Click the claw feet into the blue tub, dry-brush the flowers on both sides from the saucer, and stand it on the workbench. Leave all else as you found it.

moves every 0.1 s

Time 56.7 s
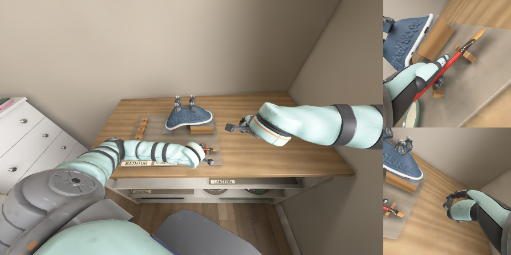C549 R537596318488599506535499594000t528565579i524592602m505534554e598536258 L490646326490599500499500400000t554419567i519453570m504453573e420600308 E527542

R493509541507492508500 L500500502i500505491m500506490e501498501
R493510541507492508500 L500499501i500499501m500505490e501499502
R492510540506492508500 L500499501i500500499m500500499e502499502
R492509540506492509500 L500499501i500500498m500500498
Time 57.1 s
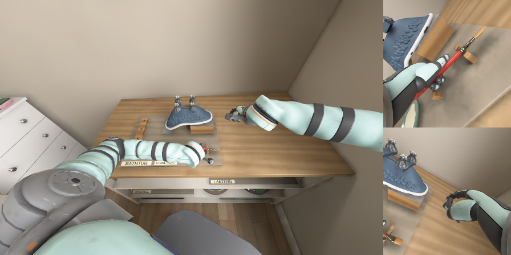C549 R533600337475596511523494597000t528565579i524592602m505534554e595548261 L490647327490599500499500400000t554419567i519456565m504458562e420599308 E527542

R492510541507493509500 Lm500500497
R492511540507493508500 L500498500i500501495m500500495
R492512537507492508500 Li500501494m500500494
R490517530506493507500 L500498500i500501494m500500494
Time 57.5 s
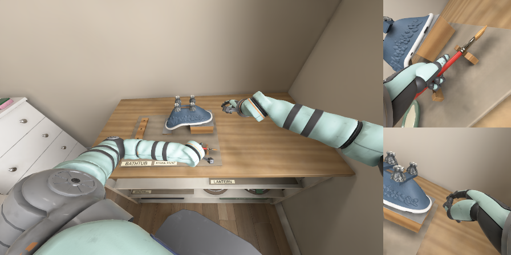C549 R529606355462591515513489599000t528565579i524592602m505534554e588559266 L490647327490599500499500400000t554419567i519457559m504458558e420599308 E527542

R487523521505494507500 L500499500i501500494m500499493
R485528510505495506500 L500499500i501500494m500499494
R484530502505496505500 L500498500i501499494m500498494
R487524499503497504500 L500498500t500501501i500499495m500498494
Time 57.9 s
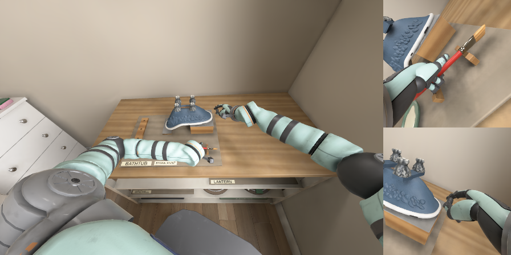C549 R524616361454587517507484598000t528565579i524592602m505534554e579571267 L491647328490600500499500400000t554419566i520458553m504458553e420599308 E527542

R492515499502498503500 L500499500500500501500i500498495m500498494
R496507498 L499498500i500498495m500498494
R499501498 Li500498495m500497494
Lm500497495
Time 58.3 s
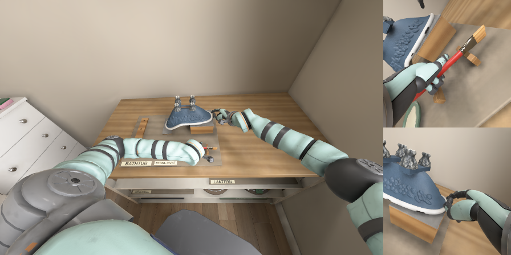C549 R520623361451585518505482598000t528565579i524592602m505534554e577574267 L490646328490599500499500400000t554419566i519459549m504461548e420599309 E527542

L500499499
hold
L500499499
hold
hold
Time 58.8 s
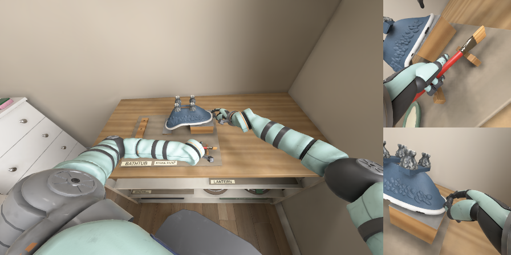C549 R520622361451585518505482598000t528565579i524592602m505534554e577574267 L490646329490599500499500400000t554419566i519460548m504461545e420599309 E527542

R500498497
R500497496
hold
hold
L500498499500500500500
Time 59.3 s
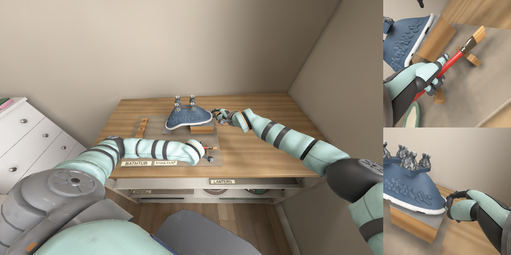C549 R520622361451585518505482598000t528565579i524592602m505534554e578574267 L490646329490599500499500400000t554419566i519460548m504461545e420599309 E527542

R500499498 L500494499500500497500
R499501498 L500488499500500494500
R497504498 L498481499500499492500
R496506498 L493477498500499492500
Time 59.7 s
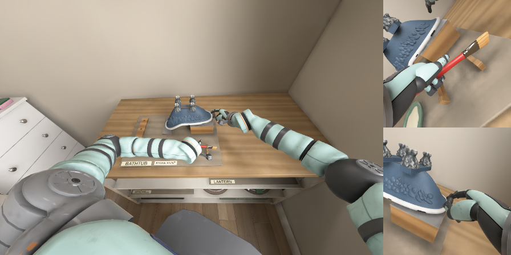C549 R520624361451585518505482598000t528565579i524592602m505534554e577575267 L490642329498600500499500400000t554419567i519460548m504462545e416596309 E527542

R497506498 L479477497498498498500
R498506498 L465479496496496505500e476476501
R499505498 L456481496495495510500e475472501
R499504498 L452482496495494513500e476469501
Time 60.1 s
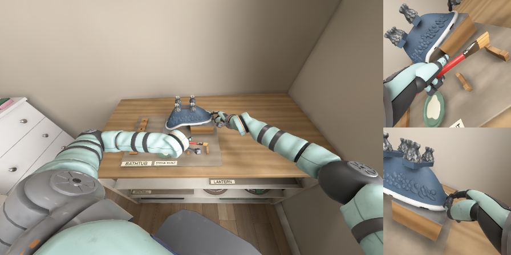C549 R519627361451585518505482598000t528565579i524592602m505534554e575577267 L477633328494600495504495400000t554419567i519460548m504462545e405587308 E527542

R499503498 L451482496495494514500
R500502498 L451481496495494515500
R500502498 L451483496494494516500
L451486497493494517500
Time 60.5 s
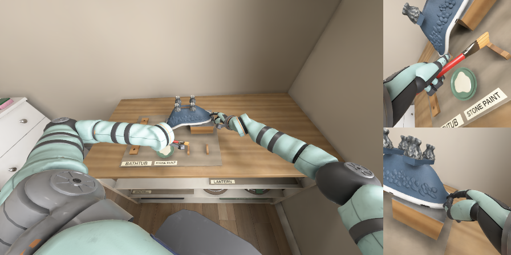C549 R519628361451585519505481598000t528565579i525594601m505534554e574578267 L455626326474596486515490402000t554420567i519460548m504462545e395571308 E527542

R500501498i499498501 L450491498493493518500
L451495498493492519500
L461498498494493516500
L473498499495495511500
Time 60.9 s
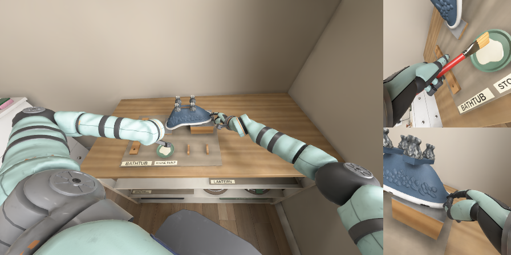C549 R519629361451585519505481598000t528565579i525594601m505534554e574578267 L434624325454585474528486405000t554420567i519460548m504462545e390560305 E527542

Ri498497501 L486498500497498506500
hold
Ri498496501
hold
L500499499
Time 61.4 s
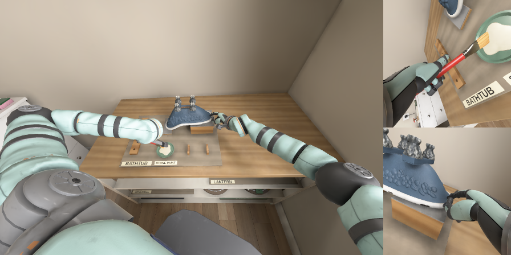C549 R519629361451585519505481598000t528565579i524594601m505534554e574578267 L430623325450582471530485406000t554420567i519460548m504462545e390558305 E527542

Ri499495502 L500503499
R499501497 L500508500501500501500
L501513500
L501515500
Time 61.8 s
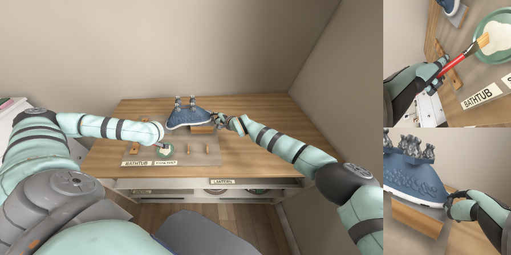C549 R519629361451585519505481598000t528565579i524594601m505534554e574578267 L430627326449581471530486406000t554420567i519460548m504462545e390562305 E527542

R499501498i500494502 L500512500
L501507500e501510499
Ri499494502 L501503499e501508499
Ri499494502 L501499499
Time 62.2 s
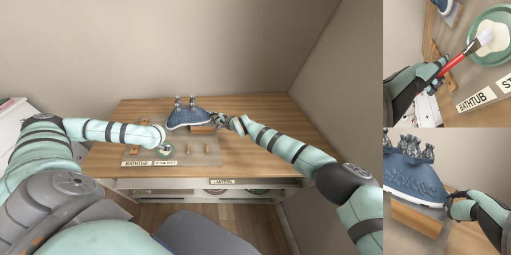C549 R519629361451585520505480598000t528565579i524593601m505534554e574579267 L431631326450581471530486406000t554419567i519460547m504461545e391566305 E527542

Ri499493503 L501492499
L501485499499500500500
L504482500499496496500
L510483500498492492500
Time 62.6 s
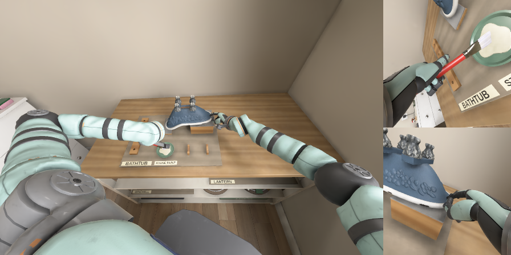C549 R519629361451585520505480598000t528565579i524593602m505534554e574579267 L432627326452583470532484407000t554419567i519460547m504462545e390562305 E527542

Ri499494502 L518490500497488486500
L525497500496483481500
L531499501495481478500
L534499500495481478500
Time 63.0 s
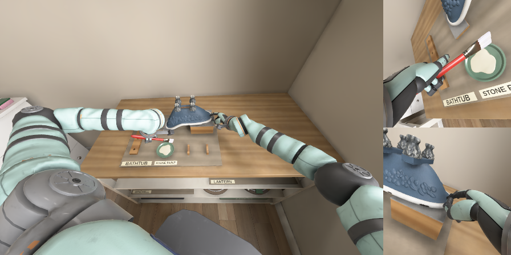C549 R519629361451585520505480598000t528565579i524593602m505534554e574579267 L441625326478588458545471415000t554419567i519460547m504462545e391560306 E527542

L536499500495481478500e502512501
L538499500495481478500e502516500
L540500502495480477500e504519500
L542501504496480477500e508523501
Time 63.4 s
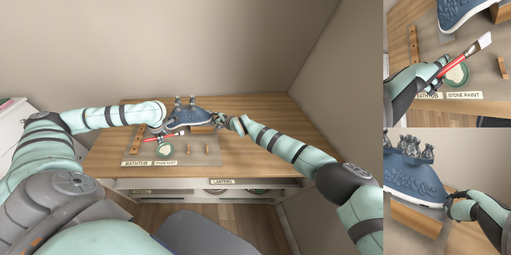C549 R519629361451585520505480598000t528565579i524593602m505534554e574579267 L459625326521585451553448433000t554419567i519460547m504462545e392566306 E527542

Ri499494502 L544504507496481478500
L547505510496481478500
Ri498493502 L549504511496481478500
L549503511496480478500
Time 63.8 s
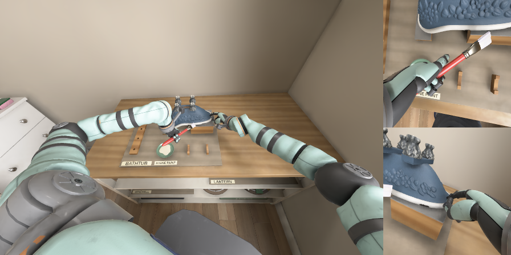C549 R519629361451585520505480598000t528565579i524593602m505534554e574579267 L483626330564565459548424456000t554419567i519460547m504462545e398579307 E527542

L550501513496480478500e521539496
L548500513496482479500e524539495
L538499510497486483500
Ri499493502 L527499507498490489500
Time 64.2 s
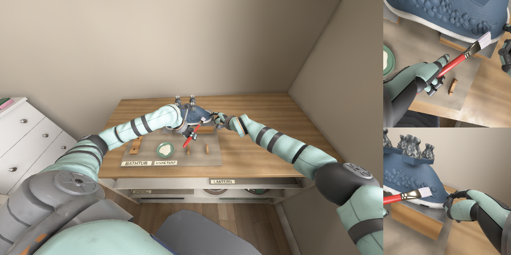C549 R519629361451585520505480598000t528565579i524593602m505534554e574578267 L503626336589539475532410472000t554419567i519460547m504462545e407593306 E527542

L514499503500494494500
L504499500
hold
Ri499492502 L500499499500500500500
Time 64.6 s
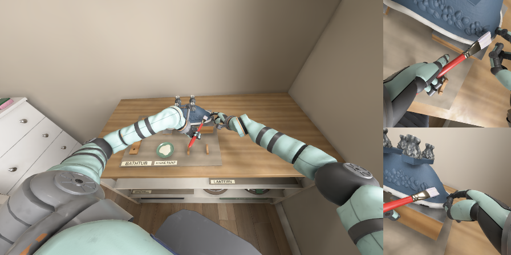C549 R519629361451585520505480598000t528565579i524593602m505534554e574578267 L507626337592534480529408474000t554419567i519460547m504462545e408596305 E527542

hold
L500499500
Ri499491503 L499502502500499500500
Ri499492503 L499506505500498500500
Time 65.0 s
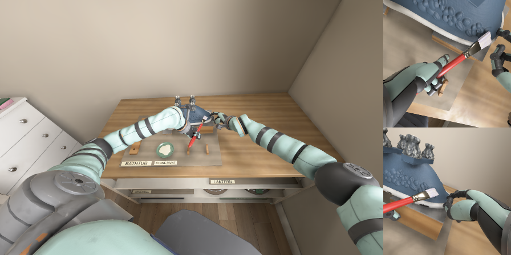C549 R519629361451585520505480598000t528565579i524593601m505534554e574578267 L507627338592534481529408475000t554419567i519460547m504462545e409596305 E527542

L498509507501497499500
Ri498491503 L496510508501497500500
L494506505500499502500t498499500
L491502501500502503500t497499500
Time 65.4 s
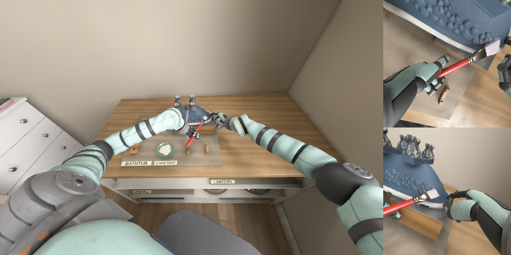C549 R519629361451585520505480598000t528565579i524593602m505534554e574578267 L505630341592535483530408475000t554419567i519460547m504462545e409597304 E527542

L488499498500505504500
L485497497500506506500t497499499
Ri499491503 L481496497500508508500t497498499
L478495498501509509500t496498499
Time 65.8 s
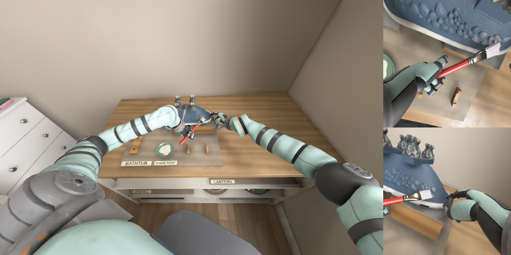C549 R519629361451585520505480598000t528565579i524593602m505534554e574578267 L497630340586544474537412471000t550417566i519460547m504461545e405592305 E527542

L476494500502510508500t496498499
L474494501502510508500
L473494502502510508500e492486502
L473495503502510508500t499500500e493488500
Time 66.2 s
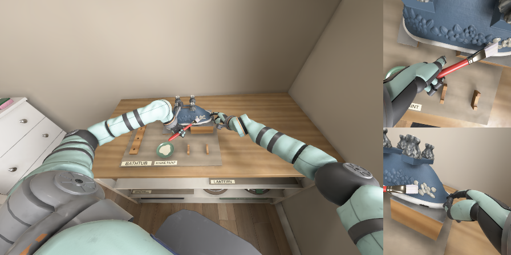C549 R519629361451585520505480598000t528565579i524592602m505534554e574578267 L485629341575555463541418461000t546416566i519460547m504461545e400585306 E527542

L473496503502510506500
L474497504503510504500
L474498504503509503500
L473499504503508502500
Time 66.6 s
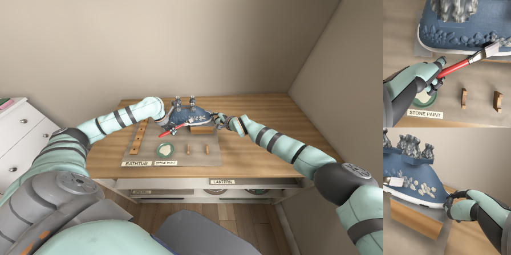C549 R519629362451585520505480598000t528565579i524592602m505534554e574579267 L475629343566560456540421453000t546416566i519460547m504461545e396580305 E527542

L473500505503507501500
L473501505503506500500t499500500
L473501504503506500500e490499490
L473501505503506499500
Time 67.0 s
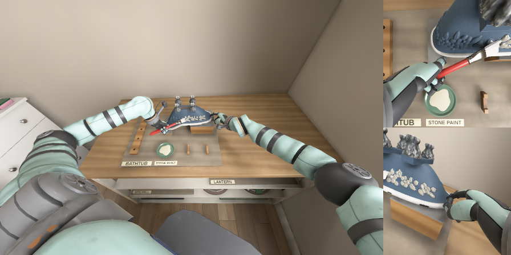C549 R519629362451585520505480598000t528565579i524592602m505534554e574579267 L461629345561563452535424444000t545416565i519460547m504461545e390578300 E527542

L474503506503506499500
L475504507503507499500
L477507507502508500500
L478510508503508501500
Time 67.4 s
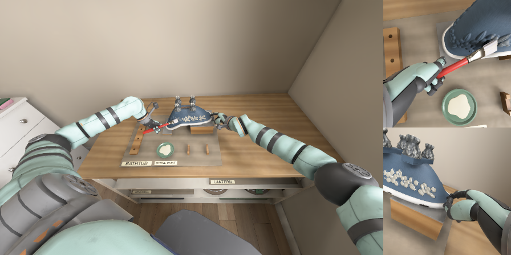C549 R519629362451585520505480598000t528565579i524592602m505534554e574579267 L451632348557564448528426439000t545416565i519460547m504461545e388578297 E527542

L478510510503509501500
L479509512503511502500
L481507515504514504500
L483505517505516505500
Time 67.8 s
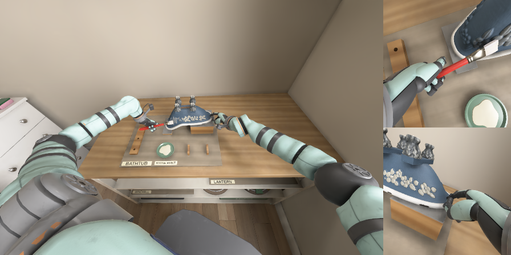C549 R519629361451585520505480598000t528565579i524592602m505534554e574579267 L441637355543569442517430430000t545416565i519460547m504461545e389580298 E527542

L484503520505517505500e515509512
L486501521506518506500
L489499522507518507500
L490497524507519506500
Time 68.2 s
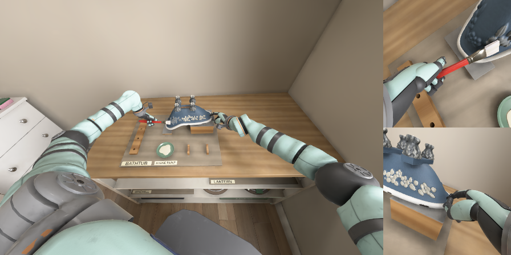C549 R519629361451585520505480598000t528565579i524592602m505534554e574578267 L434638363523576439504437422000t545416565i519460547m504461545e396582303 E527542

L493496524507520506500
L496494525508520506500
L499493525508520505500
L500493525508520505500
